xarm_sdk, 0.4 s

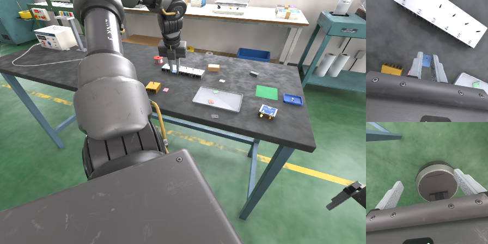R 456 25 821, 0 0 -100, 0 -100 0, 110. L 349 773 871, 14 22 -97, 85 -53 0, 19. Camera 83 77 1218, 30 68 -67, 92 -40 0
right.set_servo_cartesian([456.1, 25.2, 820.6, 180.0, 0.0, 0.0])
right.set_gripper_position(850)
left.set_servo_cartesian([349.0, 773.4, 871.3, 179.8, -15.0, 58.2])
left.set_gripper_position(148)

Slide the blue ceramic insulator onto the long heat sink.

right.set_servo_cartesian([456.3, 25.1, 820.4, 180.0, 0.0, 0.0])
left.set_servo_cartesian([359.5, 875.1, 871.1, 179.9, -15.5, 50.3])
left.set_gripper_position(75)
